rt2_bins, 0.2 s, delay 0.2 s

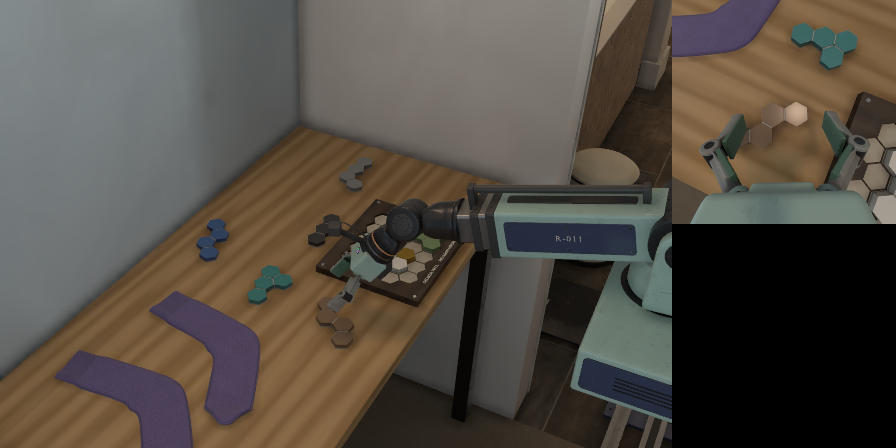R 644 96 64, 57 25 -79, 41 -91 0, 94. Base. Camera 41 1274 1194, 37 -72 -59, -89 -46 0

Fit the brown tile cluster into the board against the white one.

0 134 130 119 128 128 128 6 128 128 128
